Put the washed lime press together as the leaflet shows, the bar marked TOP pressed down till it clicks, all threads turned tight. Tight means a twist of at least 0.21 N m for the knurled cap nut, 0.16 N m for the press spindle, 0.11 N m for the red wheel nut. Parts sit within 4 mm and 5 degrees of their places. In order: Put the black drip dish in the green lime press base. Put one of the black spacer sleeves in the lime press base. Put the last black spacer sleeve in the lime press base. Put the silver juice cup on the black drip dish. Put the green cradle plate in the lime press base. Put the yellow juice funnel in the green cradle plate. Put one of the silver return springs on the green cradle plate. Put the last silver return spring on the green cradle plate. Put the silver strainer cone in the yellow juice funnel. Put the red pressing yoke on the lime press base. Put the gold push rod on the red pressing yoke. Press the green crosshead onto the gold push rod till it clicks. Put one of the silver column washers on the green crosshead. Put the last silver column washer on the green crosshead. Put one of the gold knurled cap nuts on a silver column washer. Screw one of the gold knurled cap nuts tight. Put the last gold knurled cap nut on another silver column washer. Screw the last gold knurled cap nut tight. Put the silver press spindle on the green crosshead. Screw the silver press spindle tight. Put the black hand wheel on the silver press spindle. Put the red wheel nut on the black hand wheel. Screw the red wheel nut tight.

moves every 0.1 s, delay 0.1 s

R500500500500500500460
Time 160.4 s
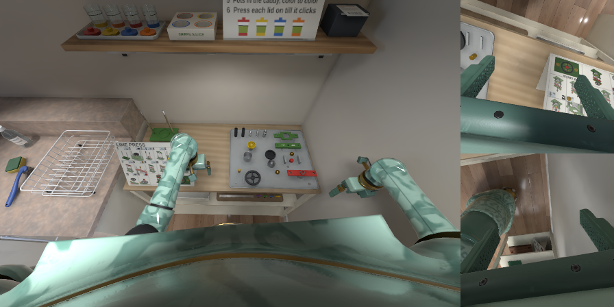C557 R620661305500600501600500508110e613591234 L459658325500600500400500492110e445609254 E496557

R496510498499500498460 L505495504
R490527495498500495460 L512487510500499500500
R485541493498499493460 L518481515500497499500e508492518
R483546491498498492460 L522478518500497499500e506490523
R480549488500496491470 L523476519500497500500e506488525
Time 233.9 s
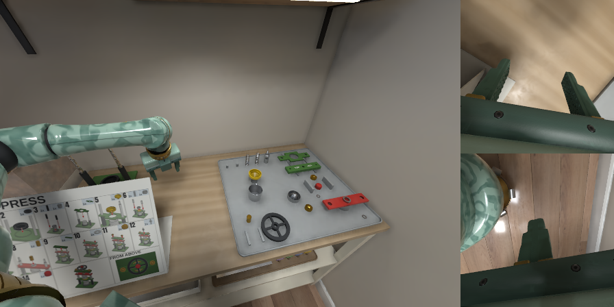C538 R576740227511598517591483537000e566618193 L441604353484596522583501556072e388542304 E520538

L556501499496506497500
L556502499496506497500
L557503500496506497500
L557504501496507497500
L556504501496507498500
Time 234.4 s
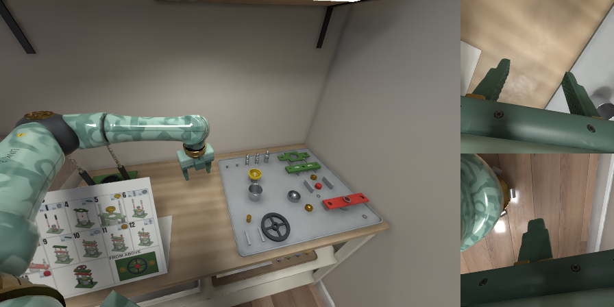C538 R576740227511598517591483537000e566618192 L470605354491598517589501546072e409541319 E520538

L556505501496506498500
L556506501496506497500
L555508502496507497500
L555509502496507498500
L554513502496507498500e554511500
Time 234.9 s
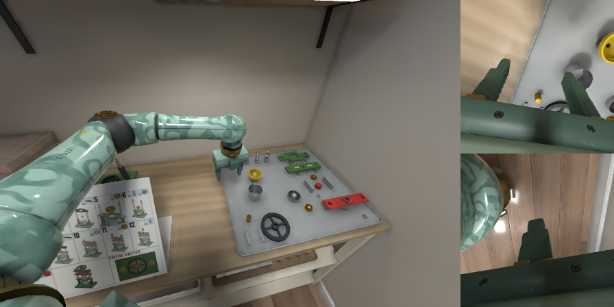C538 R576740227511598517591483537000e566618192 L500608355496599509594501535072e435545325 E520538

L552516502496507497500e553513496
L541522502496507497500
L528526502496507498500
L513520501498505499500
L504509501
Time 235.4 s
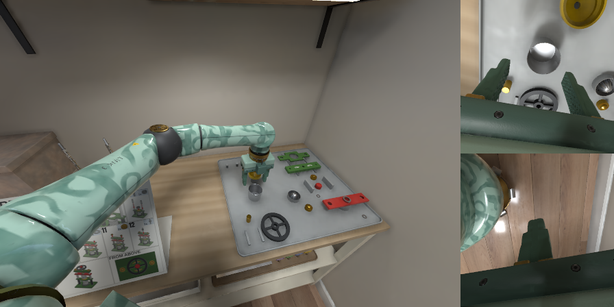C538 R576740227511598517591483537000e566618192 L523618356499600500597501523072e460552323 E520538

hold
hold
hold
hold
hold
L499499501
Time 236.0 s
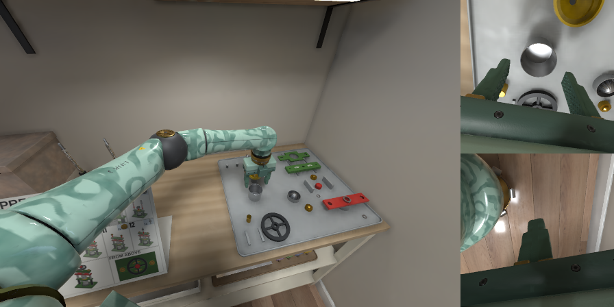C538 R576740227511598517591483537000e566618192 L524621356500600500598500521072e461554322 E520538

hold
hold
L500500500
hold
L500504499
L501514499
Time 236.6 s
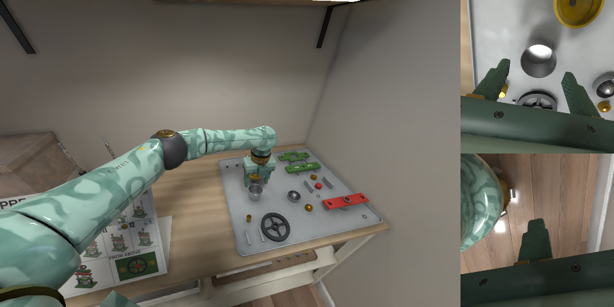C538 R576740227511598517591483537000e566618192 L524621356500600500598500521072e461554322 E520538

L501523500
L501525500
L500521500
L500515499
L500509500
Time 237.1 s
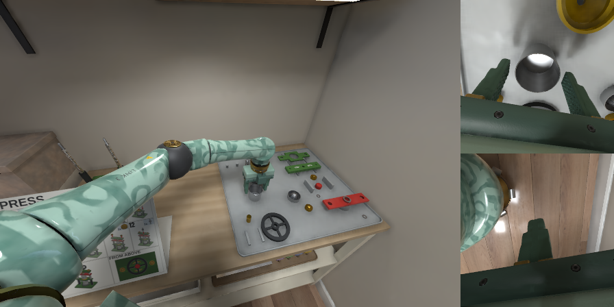C538 R576740227511598517591483537000e566618192 L524632356499600500598500521072e464560320 E520538

hold
hold
L500499500500500500497
hold
L500500499500500499497
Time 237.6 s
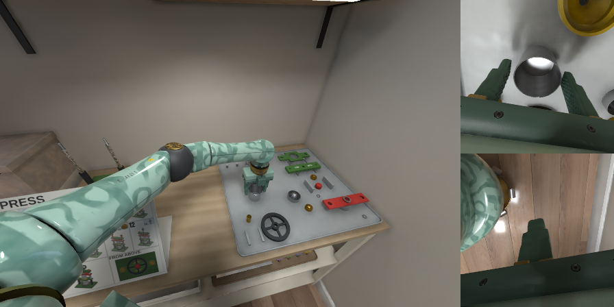C538 R576740227511598517591483537000e566618192 L524633356499600500598500522069e464561320 E520538

hold
L499500500500500500497
hold
L500499500500500500497
hold
